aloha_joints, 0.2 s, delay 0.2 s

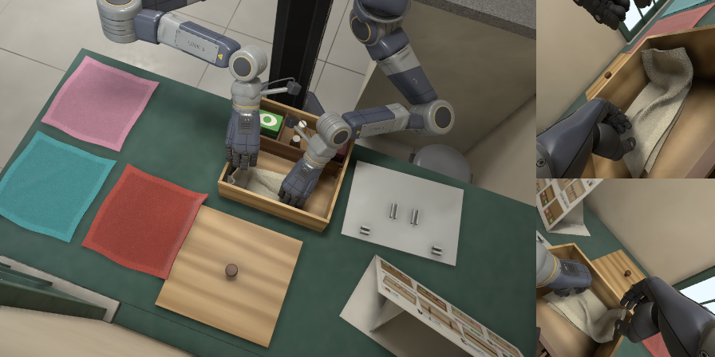R joints 18 103 -85 100 68 -77 70, 481 30 177, 2 1 -100, 96 29 2, 26, tips 15 26 124, 21 67 125, 4 67 125, -12 68 122, -27 70 109. L joints 58 60 -89 113 38 -68 36, 486 152 29, 7 -1 -100, -95 30 -7, 15, tips 16 -32 124, 21 -63 125, 4 -62 125, -12 -63 122, -27 -65 109. Torso joints 500. Base. Camera 891 154 1130, -36 -6 -93, -33 94 7
[1.019, 1.040, -1.562, 1.976, 0.659, -1.193, 0.628, 0.16, 0.016, -0.032, 0.124, 0.021, -0.063, 0.125, 0.004, -0.062, 0.125, -0.012, -0.063, 0.122, -0.027, -0.065, 0.109, 0.314, 1.798, -1.490, 1.748, 1.187, -1.346, 1.215, 0.27, 0.015, 0.026, 0.124, 0.021, 0.067, 0.125, 0.004, 0.067, 0.125, -0.012, 0.068, 0.122, -0.027, 0.070, 0.109, 0.500, 0.000, 0.000, 0.000]

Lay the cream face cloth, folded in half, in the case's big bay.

[1.065, 1.043, -1.567, 1.973, 0.684, -1.174, 0.587, 0.17, 0.014, -0.030, 0.124, 0.021, -0.063, 0.125, 0.004, -0.063, 0.126, -0.013, -0.063, 0.122, -0.027, -0.065, 0.109, 0.314, 1.798, -1.490, 1.747, 1.187, -1.346, 1.214, 0.27, 0.015, 0.026, 0.124, 0.021, 0.066, 0.126, 0.004, 0.067, 0.125, -0.012, 0.068, 0.122, -0.027, 0.070, 0.109, 0.499, 0.000, 0.000, 0.000]
